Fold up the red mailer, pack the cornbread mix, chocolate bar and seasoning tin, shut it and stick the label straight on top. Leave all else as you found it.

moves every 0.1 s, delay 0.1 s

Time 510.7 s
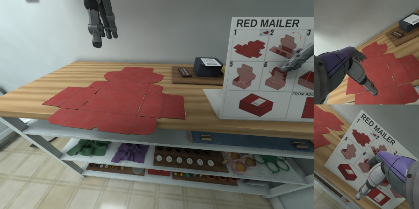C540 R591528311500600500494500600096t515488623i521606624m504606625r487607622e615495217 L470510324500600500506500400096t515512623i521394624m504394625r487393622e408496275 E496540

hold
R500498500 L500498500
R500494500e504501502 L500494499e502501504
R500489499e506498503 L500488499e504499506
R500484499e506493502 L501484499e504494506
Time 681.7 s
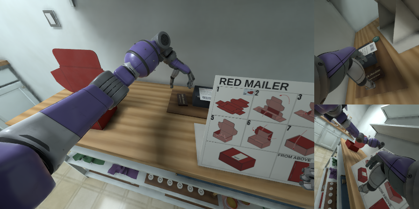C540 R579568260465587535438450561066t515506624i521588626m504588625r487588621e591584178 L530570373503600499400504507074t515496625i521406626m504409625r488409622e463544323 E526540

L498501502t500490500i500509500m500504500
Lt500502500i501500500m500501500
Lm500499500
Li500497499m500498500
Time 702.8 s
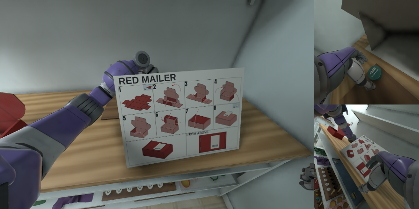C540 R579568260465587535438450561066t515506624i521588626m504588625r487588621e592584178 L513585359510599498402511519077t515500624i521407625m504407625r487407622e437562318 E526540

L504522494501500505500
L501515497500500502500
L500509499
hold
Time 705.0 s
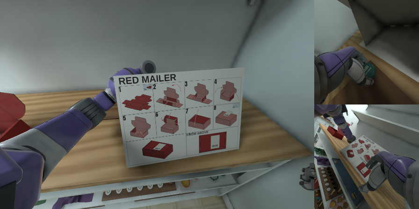C540 R579568260465587535438450561066t515506624i521588626m504588625r487588621e592584178 L514592357505600499402505519050t515486624i521421626m503420625r487427622e438565316 E526540

L486456514498500488500
L478454515498499487500
L471460512498499488500
L459473506498499492500
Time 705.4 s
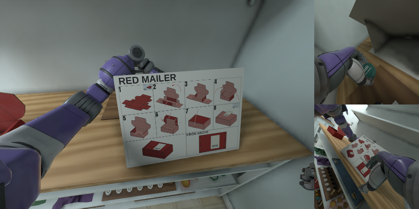C540 R579568260465587535438450561066t515506624i521588626m504588625r487588621e591584178 L508574363521598496404521518050t515486624i521421626m503421625r487427622e436560318 E526540

L450486500499499496500
L445494497499499498500e461497486
L444496496499498498500
L446496494
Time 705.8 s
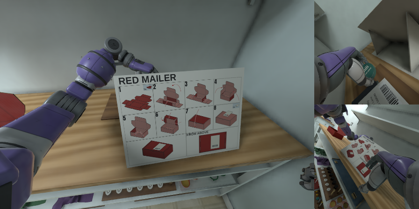C540 R579568260465587535438450561066t515506624i521588626m504588625r487588621e592584178 L489566364529595495406530516050t515486624i521421626m503421625r487427622e423558315 E526540

L447496490500498499500
L450498481500497500500
L456499474499495501500
L469499472499495502500t500480497m501508498e456481465
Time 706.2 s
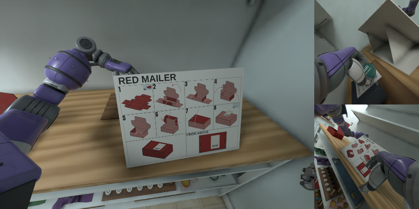C540 R579568260465587535438450561066t515506624i521588626m504588625r487588621e592584178 L466564359531595497406532512050t515486624i521421626m503421625r487427622e406556305 E526540

L481500474499495502500e463477468
L488500476499496502500e473483472
L489501477500496503500e482497476
L489501473500496503500
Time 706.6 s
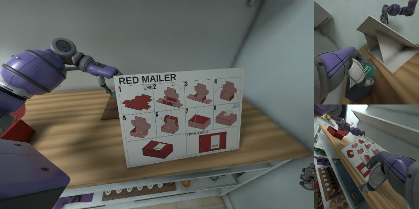C540 R579568260465587535438450561066t515506624i521588626m504588625r487588621e592584178 L456564349529596498404529505050t515486624i521421626m504421625r487427622e390549292 E526540

L488502468499495503500
L487501466499495503500
L486501464500494504500
L485501462500494504500
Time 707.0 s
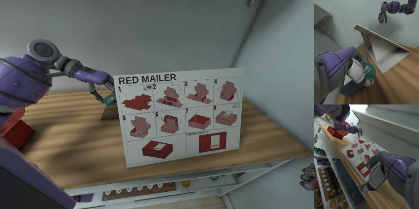C540 R579568260465587535438450561066t515506624i521588626m504588625r487588621e592584178 L451564336525597501403525498050t515486624i521421626m504421625r487427622e387558281 E526540

L489501472499495503500
L495500487
hold
hold
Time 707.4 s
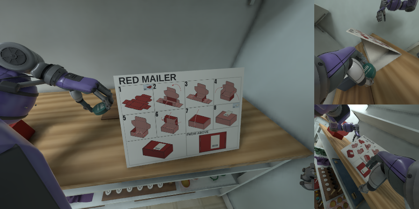C540 R579568260465587535438450561066t515506624i521588626m504588625r487588621e592584178 L446565325521598503403521491050t515486624i521421626m504420625r487427622e387568273 E526540

hold
L500500500
hold
L497500490
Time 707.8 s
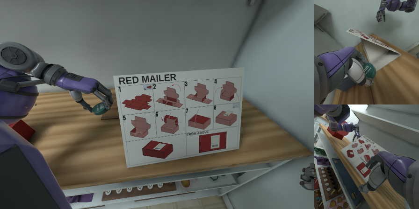C540 R579568260465587535438450561066t515506624i521588626m504588625r487588621e592584178 L446565325521598502403521492050t515486624i521421626m504420625r487427622e387567274 E526540

L493500477
L492500470
L492500472e500511480
L495500481e496502483
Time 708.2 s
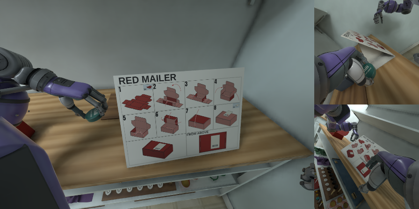C540 R579568260465587535438450561066t515506624i521588626m504588625r487588621e592584178 L443565316521598502403521492050t515486624i521421626m504420625r487427622e388572269 E526540

L498500492e495496490
Le496496496
L500500500
hold
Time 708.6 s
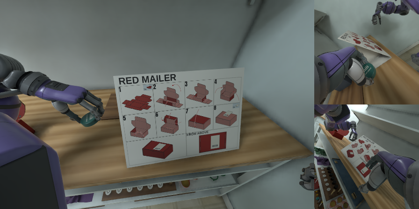C540 R579568260465587535438450561066t515506624i521588626m504588625r487588621e592584178 L442565312521598502403521492050t515486624i521421626m504420625r487427622e387572264 E526540

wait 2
B499501501
B498504503
Lt502480497m500509498 B497507505
B496509507
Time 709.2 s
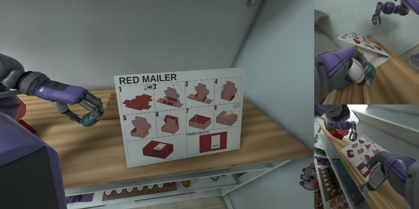C540 R579568260465587535438450561066t515506624i521588626m504588625r487588621e591584178 L442565312521598502403521492050t515486624i521421626m504420625r487427622e386572264 E526540

B495512510
B493515512
B492518515
B490521517
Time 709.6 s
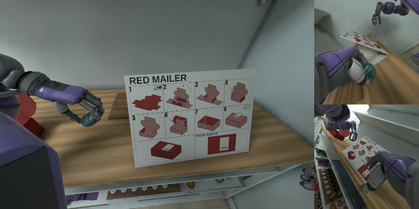C540 R579568260465587535438450561066t515506624i521588626m504588625r487588621e591584178 L442565312521598502403521492050t515486624i521421626m504421625r487427622e386572264 E526540

B489523519
B488525520
B487527522
B486529523
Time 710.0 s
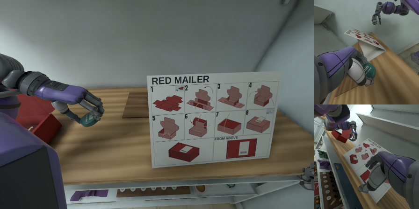C540 R579568260465587535438450561066t515506624i521588626m504588625r487588621e592584178 L442565312521598502403521492050t515486624i521421626m504421625r487427622e386572264 E526540

B485532525
B485533527
B483535529
B483536530
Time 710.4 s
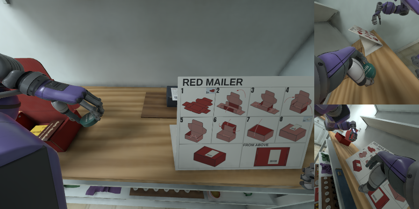C540 R579568260465587535438450561066t515506624i521588626m504588625r487588621e592584178 L442565312521598502403521492050t515486624i521421626m504421625r487427622e386572264 E526540

B482537530
B481539531
B481540532
B481540532
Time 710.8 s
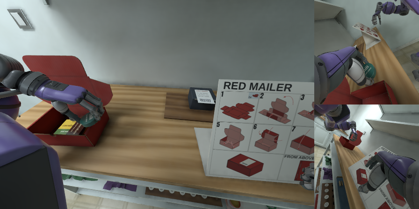C540 R579568260465587535438450561066t515506624i521588626m504588625r487588621e591584178 L442565312521598502403521492050t515486624i521421626m504421625r487427622e386572264 E526540

B481540533
B481540532
B481540532
B481539532
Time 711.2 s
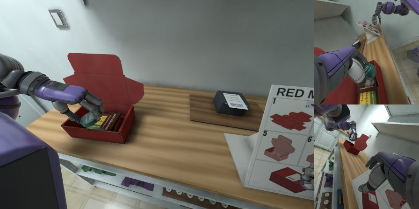C540 R579568260465587535438450561066t515506624i521588626m504588625r487588621e592584178 L442565312521598502403521492050t515486624i521421626m504421625r487427622e386572264 E526540

B481539532
B481538531
B481538531
B483536530
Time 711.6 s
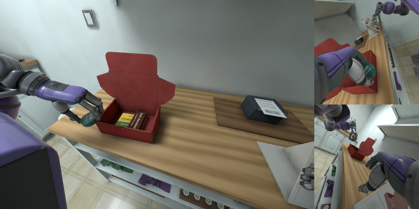C540 R579568260465587535438450561066t515506624i521588626m504588625r487588621e591584178 L442565312521598502403521492050t515486624i521421626m504421625r487427622e386572264 E526540

B483536529
B484535528
B484533527
B485531525
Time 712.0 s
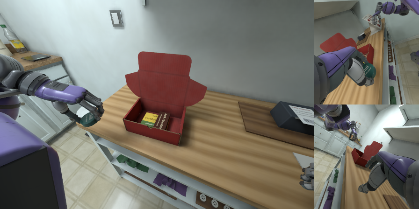C540 R579568260465587535438450561066t515506624i521588626m504588625r487588621e592584178 L442565312521598502403521492050t515486624i521421626m504421625r487427622e387572264 E526540

B486529523
B488526521
B489524520
B490522518
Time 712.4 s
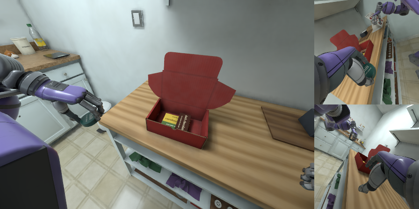C540 R579568260465587535438450561066t515506624i521588626m504588625r487588621e592584178 L442565312521598502403521492050t515486624i521421626m504421625r487427622e387572264 E526540

B491519516
B492517513
B494514511
B495511509
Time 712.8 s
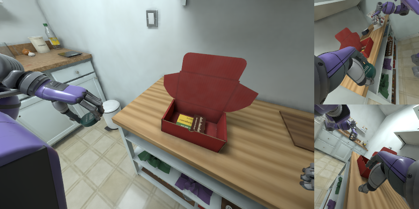C540 R579568260465587535438450561066t515506624i521588626m504588625r487588621e592584178 L442565312521598502403521492050t515486624i521421626m504421625r487427622e387572264 E526540

B496508507
B498505504
hold
hold
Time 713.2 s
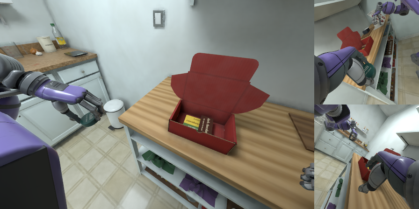C540 R579568260465587535438450561066t515506624i521588626m504588625r487588621e592584178 L442565312521598502403521492050t515486624i521421626m504421625r487427622e387572264 E526540

Lt500480497
hold
hold
hold
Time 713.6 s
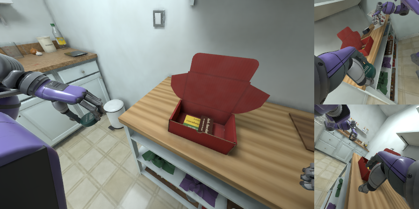C540 R579568260465587535438450561066t515506624i521588626m504588625r487588621e592584178 L442565312521598502403521492050t515486624i521421626m504421625r487427622e386572264 E526540

hold
R500498500 L500498500
R500492500e501492499 L500492500e502496502
R500484500e500484499 L500484500e503490503
R500477500501500500500e501477499 L500477500501500500500e503483503
